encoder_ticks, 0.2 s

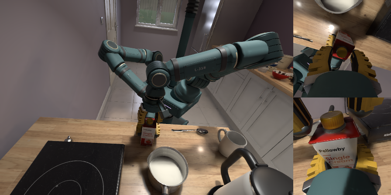R joints 4 70 44 122 7 -61 115, 502 200 54, 71 63 -31, 66 -75 0, 52. L joints 43 33 62 110 -52 71 -81, 500 198 141, 1 0 -100, 84 -55 1, 46. Torso joints 102. Camera 807 422 511, -63 -52 -58, -69 72 10
2091,2842,2545,3442,2130,1359,3358,52,2535,2422,2753,3299,1458,2850,1125,46,102

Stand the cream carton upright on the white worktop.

2091,2842,2545,3442,2130,1358,3358,43,2535,2422,2754,3299,1458,2851,1124,44,102
